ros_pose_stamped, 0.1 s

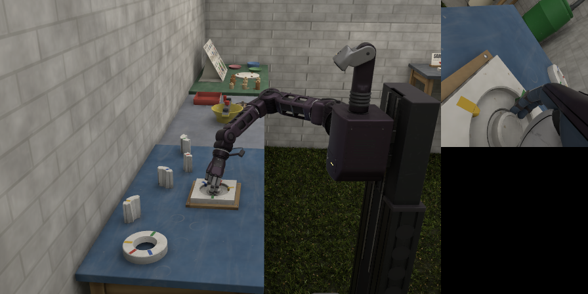R 511 -144 33, 21 -2 -98, 17 99 1, 59, tips 13 2 104, 19 72 105, 5 76 105, -8 34 54, -18 34 49. Base. Camera 505 1299 807, -1 -92 -39, -100 1 0
pose: {position: {x: 0.5106, y: -0.1435, z: 0.0326}, orientation: {x: 0.084, y: 0.991, z: -0.003, w: 0.107}}
gripper: {position: 0.0594}
thumb: {thumb_x: 0.0127, thumb_y: 0.0020, thumb_z: 0.1044}
index: {index_x: 0.0189, index_y: 0.0717, index_z: 0.1049}
middle: {middle_x: 0.0054, middle_y: 0.0762, middle_z: 0.1048}
ring: {ring_x: -0.0080, ring_y: 0.0342, ring_z: 0.0539}
little: {little_x: -0.0185, little_y: 0.0336, little_z: 0.0489}
base: {forward: 0.0000, left: 0.0000, turn_left: 0.000}

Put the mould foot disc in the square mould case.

pose: {position: {x: 0.5138, y: -0.1420, z: 0.0502}, orientation: {x: 0.094, y: 0.990, z: -0.005, w: 0.108}}
gripper: {position: 0.0710}
thumb: {thumb_x: 0.0126, thumb_y: 0.0013, thumb_z: 0.1045}
index: {index_x: 0.0214, index_y: 0.0916, index_z: 0.1015}
middle: {middle_x: 0.0054, middle_y: 0.0763, middle_z: 0.1047}
ring: {ring_x: -0.0080, ring_y: 0.0342, ring_z: 0.0548}
little: {little_x: -0.0174, little_y: 0.0325, little_z: 0.0505}
base: {forward: 0.0000, left: 0.0002, turn_left: 0.001}
